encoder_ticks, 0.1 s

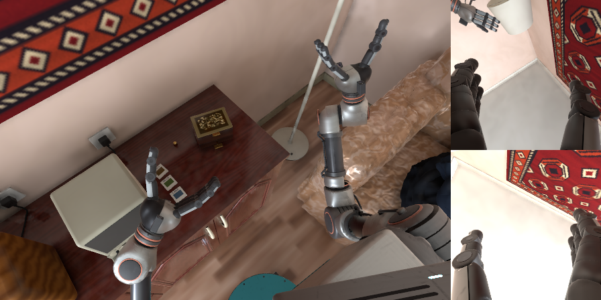R joints 11 9 26 113 -22 34 -71, 484 -481 1290, 43 8 90, 37 90 -25, 126, tips 0 -75 145, 23 74 147, 0 74 147, -23 74 147. L joints 10 19 -25 124 -72 27 -4, 449 24 1207, 35 -83 44, 75 53 40, 126, tips 0 76 145, 23 -74 147, 0 -74 147, -23 -74 147. Torso joints 721. Camera 188 72 1748, 41 -25 -88, -56 -83 -3
2172,2153,2341,3334,1798,2439,1238,126,0,-75,145,23,74,147,0,74,147,-23,74,147,2166,2262,1768,3462,1228,2352,2007,126,0,76,145,23,-74,147,0,-74,147,-23,-74,147,721

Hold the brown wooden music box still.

2177,2169,2314,3316,1824,2386,1300,126,0,-75,145,23,74,147,0,74,147,-23,74,147,2178,2263,1745,3456,1225,2312,2107,126,0,76,145,23,-74,147,0,-74,147,-23,-74,147,720
